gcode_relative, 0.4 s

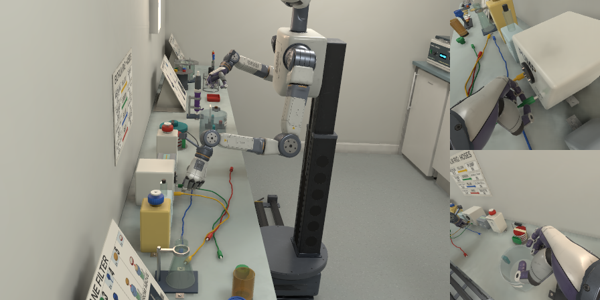R 380 -261 248, -12 70 -71, 98 17 0, 21, tips 17 22 106, 17 72 108, 6 43 74, -10 40 66, -22 39 60. L 528 445 27, 35 -20 -91, -12 -98 17, 2, tips 21 -34 106, 19 -57 108, 7 -45 62, -10 -44 56, -22 -42 51. Base. Camera 508 2150 870, -7 -93 -37, -100 6 6

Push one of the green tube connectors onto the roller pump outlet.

T1 G91 G1 X0.0 Y0.0 Z0.0 A0.0 B0.0 C0.0 S21.0
T2 G91 G1 X7.2 Y-1.0 Z-0.7 A0.0 B0.0 C2.0 S0.0
